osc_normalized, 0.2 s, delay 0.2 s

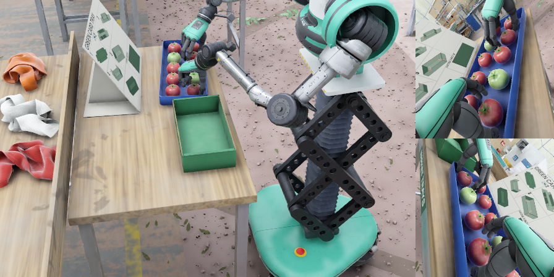R 407 -376 39, 18 0 -98, 70 70 13, 66, tips 15 7 124, 24 87 125, 6 87 125, -10 40 66, -22 39 60. L 440 -145 38, 8 0 -100, -56 83 -4, 66, tips 15 -7 124, 24 -87 125, 6 -87 125, -10 -40 66, -21 -39 59. Base. Camera 618 1382 1003, -11 -78 -61, -99 16 -2

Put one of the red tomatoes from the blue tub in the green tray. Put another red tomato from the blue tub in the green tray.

[0.000, 0.000, 0.000, 0.000, 0.000, 0.000, -0.37, 0.000, 0.000, 0.000, 0.000, 0.000, 0.000, 0.000, 0.000, 0.000, 0.000, 0.000, 0.000, 0.000, 0.000, 0.000, 0.000, 0.003, -0.004, 0.000, 0.000, 0.000, -0.37, 0.000, 0.000, 0.000, 0.000, 0.000, 0.000, 0.000, 0.000, 0.000, 0.000, 0.000, 0.000, 0.000, 0.000, 0.000, 0.000, 0.000, 0.000]
